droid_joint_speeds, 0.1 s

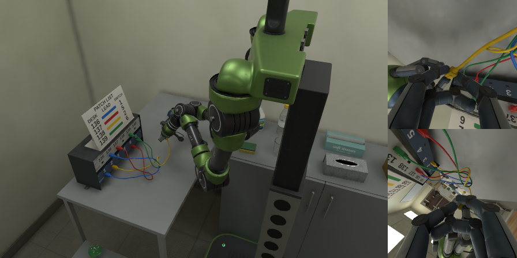R joints 20 1 88 99 -75 127, 524 -139 1060, 14 92 -38, -72 -17 -67, 0, tips 0 1 140, 12 14 146, -12 -21 98. L joints -46 10 103 -37 -98 -57, 509 -119 1058, 45 -40 -80, 33 90 -27, 0, tips 0 11 146, 12 -13 148, -12 22 97. Torso joints 775. Base. Camera -89 918 1998, 31 -74 -60, -92 -39 0

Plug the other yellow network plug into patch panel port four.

[0.00, 0.00, 0.00, 0.00, 0.00, 0.00, 1.00, 0.000, 0.000, 0.000, 0.000, 0.000, 0.000, 0.000, 0.000, 0.000, 0.00, 0.00, 0.00, 0.00, 0.00, 0.00, 1.00, 0.000, 0.000, 0.000, 0.000, 0.000, 0.000, 0.000, 0.000, 0.000, 0.000, 0.000, 0.000, 0.00]
